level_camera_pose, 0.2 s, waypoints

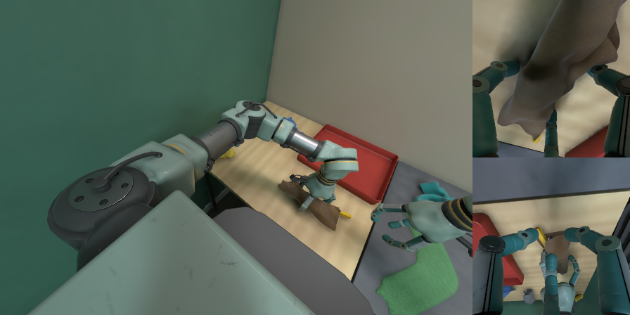R 423 471 133, -15 98 14, -97 -12 -21, 40, tips 0 -28 147, 24 14 147, -24 14 147. L 281 575 266, 0 100 0, -28 0 96, 95, tips 0 57 147, 47 -27 147, -48 -27 147. Base. Camera 591, 0 77 64, 100 0 0
R606618283485598514403488479040t500500500i500500500m500500500 L570644316500600500472500596095t500500500i500500500m500500500 B500500500

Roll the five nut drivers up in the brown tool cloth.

L570644316500600500472500596093t500498500i499500500m501500500
